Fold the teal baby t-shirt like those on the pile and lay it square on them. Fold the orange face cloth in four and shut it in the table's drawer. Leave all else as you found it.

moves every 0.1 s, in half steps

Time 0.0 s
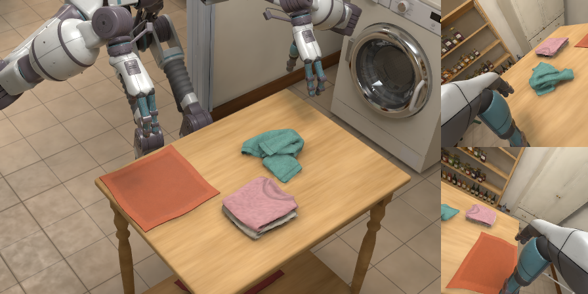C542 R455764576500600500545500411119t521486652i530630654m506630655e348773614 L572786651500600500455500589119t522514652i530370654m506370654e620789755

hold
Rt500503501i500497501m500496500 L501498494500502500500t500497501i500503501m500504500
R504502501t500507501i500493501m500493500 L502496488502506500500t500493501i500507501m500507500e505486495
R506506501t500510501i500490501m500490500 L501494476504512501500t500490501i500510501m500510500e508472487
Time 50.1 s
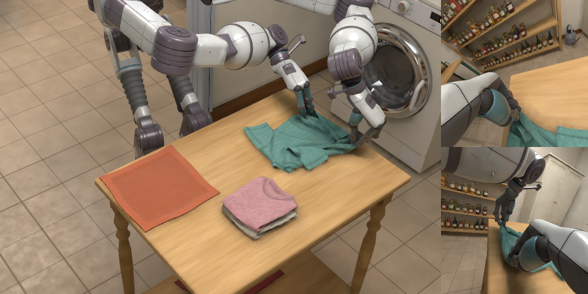C542 R580810646538589476513469406000t520552653i530562655m504559653e476737610 L612807602489599507412487545000t522451654i530439654m504442653e621762724

L500498486501522506500
L500500488501520504500
L499500490499518504500i498525487
L499500492500512502500
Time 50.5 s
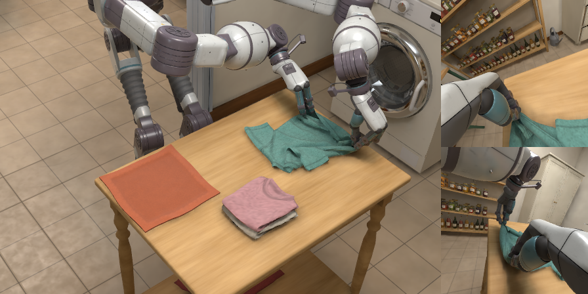C542 R579810645538589476513469406000t520552653i530562655m504559653e476737610 L612807600487599510419483557000t521450653i530439654m504442653e621762723

L501500494500508502500
hold
hold
hold
hold
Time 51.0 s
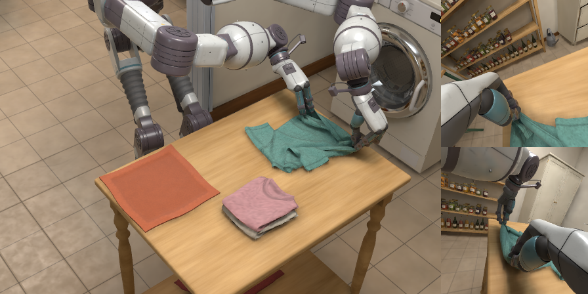C542 R580810646538589476513469406000t520552653i530562655m504559653e476737610 L612807600486599510421483559000t521450653i530439654m504442653e621763723

L498498500502504502500
L498498500504508503500
L500498498505514505500
L500498498507520505500e499490494
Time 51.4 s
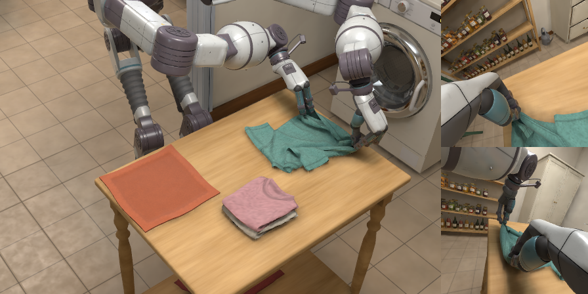C542 R579810646538589476513469406000t520552653i530562655m504559653e476737610 L612806599485598514426479564000t521450653i530439654m504442653e621762723

L500496498511524508500
L498496498511528510500
L501498496513530510500
L501498496513530510500
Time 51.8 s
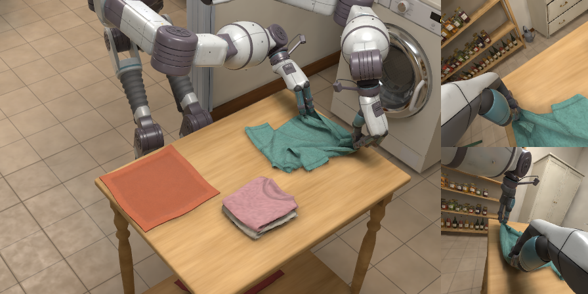C542 R580810646538589476513469406000t520552653i530562655m504559653e476736611 L611806599483595527442469575000t521450653i530439654m504442653e620761720

L499498496513530510500
L498500498513528510500
L498498498511528510500
L496498497511530510500e492490475
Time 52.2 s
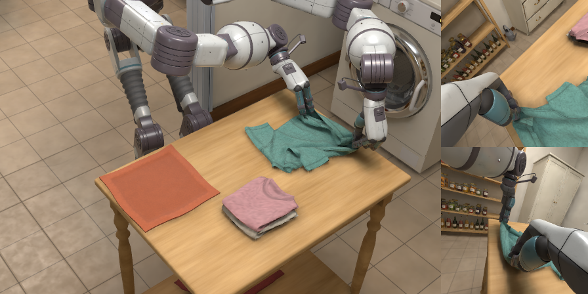C542 R580810646538589476513469406000t520552653i530563655m504559653e476736611 L611805599484591538462458582000t521449653i530439654m504442653e618760715

L496500497509530507500
L496500497507532505500
L496500497504532503500
L496500499500532502500
